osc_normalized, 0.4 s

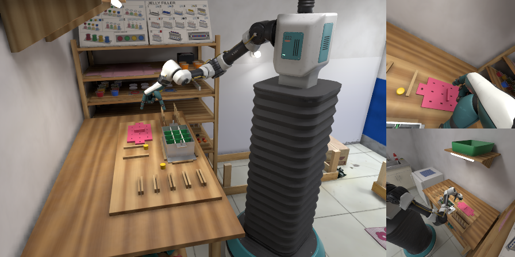R 411 -545 192, 0 0 -100, 60 -80 0, 71, tips 15 -12 123, 15 106 124, 6 43 74, -10 40 66, -22 39 59. Base. Camera 1171 526 630, -64 -66 -39, -71 70 -2

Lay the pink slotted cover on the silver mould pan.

[0.046, -0.351, -0.110, 0.003, 0.002, 0.267, 0.06, 0.004, 0.118, 0.019, 0.003, -0.125, 0.019, 0.001, 0.003, -0.019, 0.000, -0.006, -0.015, 0.002, 0.003, -0.006, 0.000, 0.000, 0.000]
